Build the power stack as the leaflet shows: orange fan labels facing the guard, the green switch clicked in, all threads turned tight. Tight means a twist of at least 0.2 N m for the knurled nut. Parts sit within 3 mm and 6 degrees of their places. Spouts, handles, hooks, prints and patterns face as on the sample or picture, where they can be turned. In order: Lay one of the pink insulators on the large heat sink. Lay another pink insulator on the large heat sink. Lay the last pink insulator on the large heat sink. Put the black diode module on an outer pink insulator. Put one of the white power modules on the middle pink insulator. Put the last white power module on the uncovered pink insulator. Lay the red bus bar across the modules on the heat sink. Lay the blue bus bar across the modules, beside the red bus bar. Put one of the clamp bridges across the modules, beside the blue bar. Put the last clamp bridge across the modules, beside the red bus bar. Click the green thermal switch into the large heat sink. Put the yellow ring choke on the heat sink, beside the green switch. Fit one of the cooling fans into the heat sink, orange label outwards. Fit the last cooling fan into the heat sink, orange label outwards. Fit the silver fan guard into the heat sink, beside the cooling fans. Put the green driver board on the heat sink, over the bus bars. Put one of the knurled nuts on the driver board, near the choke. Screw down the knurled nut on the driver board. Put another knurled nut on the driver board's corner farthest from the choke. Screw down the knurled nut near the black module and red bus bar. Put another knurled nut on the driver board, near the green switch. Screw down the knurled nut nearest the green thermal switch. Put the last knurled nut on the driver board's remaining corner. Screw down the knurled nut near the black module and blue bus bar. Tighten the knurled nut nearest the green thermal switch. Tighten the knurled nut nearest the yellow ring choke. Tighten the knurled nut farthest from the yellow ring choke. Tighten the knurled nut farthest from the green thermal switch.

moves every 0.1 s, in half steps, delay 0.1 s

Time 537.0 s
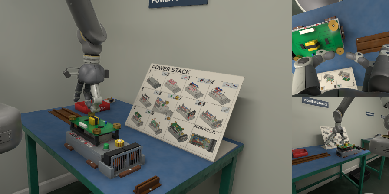C514 R452566464500600500452500588029t500473658i530623659m500525660r470624657e427427400

R502518498
R500524500
R500520502
R500512500
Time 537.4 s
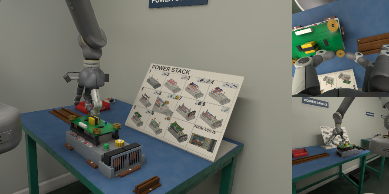C514 R452571464500600500452500588028t500473658i530623659m500525660r470624657e429428402

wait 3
R500500500
hold
hold
Rt500504500i500502498m500495500
Rt500510500
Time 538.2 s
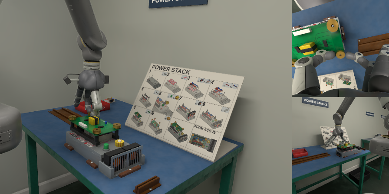C514 R452571464500600500452500588027t500473658i530623659m500524660r470624657e429428403

Rm500495500
Rt500500499i500502498m500496498r500499501
Rt500506494i500499500m500482490r500495505
Rt500514490i500496503m500470481r500493506
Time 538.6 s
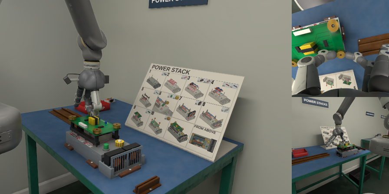C514 R452571464500600500452500588021t500477658i530621661m500521660r470623658e429428403

Rt500518488i500494505m500468478r500493506
Ri500494504r500492506
Rt500520489i500496503m500467479r500492506
Ri500496503r500492506
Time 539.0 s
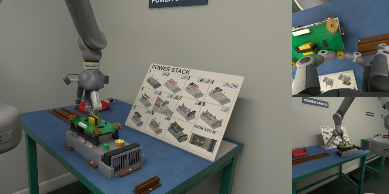C514 R452572464500600500452500588018t500478657i530612668m500520659r470614666e429429403

Ri500494504r500492505
R500498500500506500500i500497502r500493505
R500498500500526500500
R500498500502546500500i500499501r500496502
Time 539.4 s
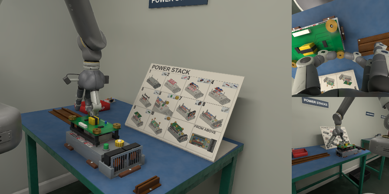C514 R452571464500600499460501592018t500478657i530608671m500519660r470606671e429428403

R500500498502556500500r500501499
R500500498500552500500
R500500498500530500500i500501499m500469479r500498501
hold
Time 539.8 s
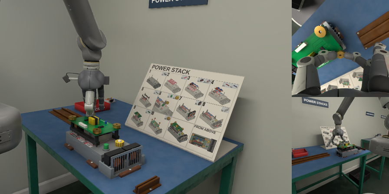C514 R452571464500600500493500600016t500479657i530606671m500519659r470606671e426428404

hold
Rt500513493i500499501m500477487
Rt500504498i500499501m500492497r500501499
Rt500499500m500500501r500502499
Rt500498500m500501500
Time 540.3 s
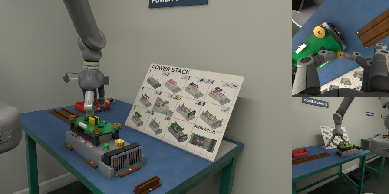C514 R452571464500600500493500600017t500479657i530607671m500520660r470602673e426428404

R500500500t500496500m500502500
Rt500495500m500503499
hold
Rt500498500
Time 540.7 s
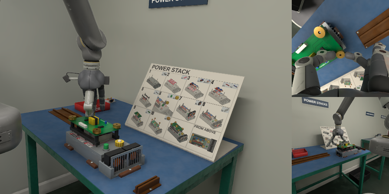C514 R452571464500600500494500600026t500474657i530607671m500523660r470604672e426428404

Ri500506496m500502500r500508494
Rt500500501r500512492
Ri500512491r500516488
Rt500500501i500508493r500512490
Rr500508493
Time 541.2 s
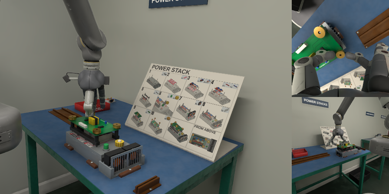C514 R452571464500600500494500600028t500473657i530614666m500525660r470617663e426428404

Ri500505496r500505496
Rr500503498
Rt500505500i500510491m500495500r500501499
Rt500504500m500496500
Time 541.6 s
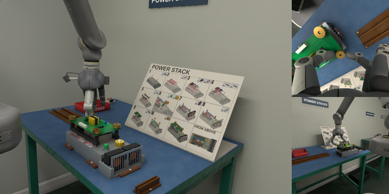C514 R452571464500600500494500600028t500473658i530619663m500525660r470625657e426428404

Rt500506498i500503497m500491496r500498502
Rt500502500i500505495m500497500r500503498
Rt500503498i500505496m500493497r500503497
Rt500510494i500502498m500481490r500499501
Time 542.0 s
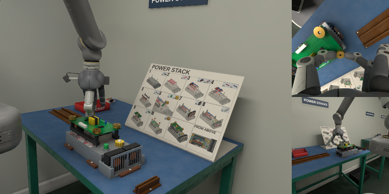C514 R452571464500600500494500600020t500477658i530619662m500520660r470622659e426428404

Rt500518489i500497502m500470480r500494505
Rt500518489i500493505m500469479r500492506
Rt500520489i500494505m500468479r500491507
Ri500497502r500492506
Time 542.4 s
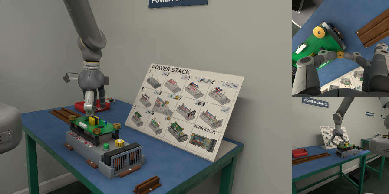C514 R452571465500600500494500600017t500479656i530610669m500519659r470614666e426428404

Ri500499501r500492505
Rr500496503
Ri500497502r500498501
R500500500500506500500t500519489i500498501m500468479r500497502
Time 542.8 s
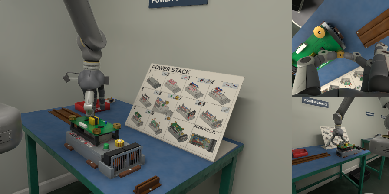C514 R452571464500600500494500600017t500479657i530609670m500519659r470609670e426428404

R500500500500528500500r500499500
R500500500500548500500i500498501m500469479
R500502500500556500500i500496502
R500502500500552500500
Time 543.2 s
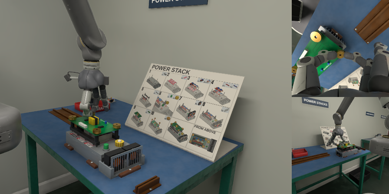C514 R452571464500600500523500597017t500479657i530605672m500520660r470602674e425428405

R500502500500532500500t500518489i500496502m500469479
Ri500496502
hold
R502502500500504500500t500518490i500496502
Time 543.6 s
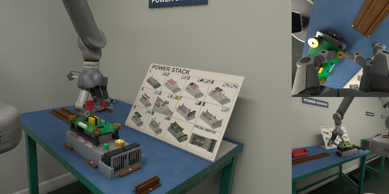C514 R452571465500600500535500594018t500479657i530600674m500520660r470602674e424428405

R500500500500500500500
hold
Ri500498501
hold
Rt500515492m500474484r500506497
Rt500506497i500500499m500489495r500502499
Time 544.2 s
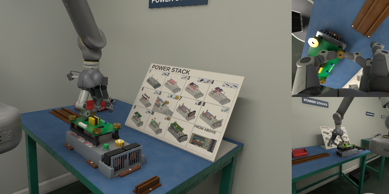C514 R452571465500600500534500594018t500478657i530597676m500520660r470602674e424428405

Rt500499500i500501500m500500501r500499500
Rt500498500m500502500
Rt500497500i500501500m500503500r500498501
Rt500496500m500503499
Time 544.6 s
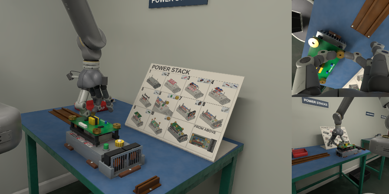C514 R452571465500600500535500594022t500477657i530599675m500522661r470602674e424428405

Rt500495500i500511493m500504499r500511494
Rt500496501i500519488r500515490
Rt500499501i500520487m500501500r500517487
Ri500515489r500512491
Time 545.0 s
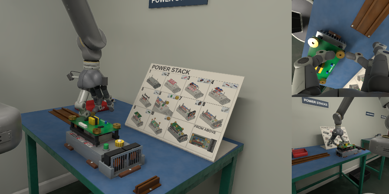C514 R452571465500600500535500594030t500472657i530612667m500526660r470613667e424428405

Ri500509493
Ri500505496r500508493
Rr500505495
Ri500502498
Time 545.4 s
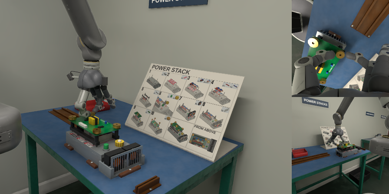C514 R452571465500600500535500594029t500473658i530623659m500525660r470622659e424428405

Ri500502498r500503498
Rr500503497
R500494500500502500500i500503497r500504496
R502486500500504500500r500502498
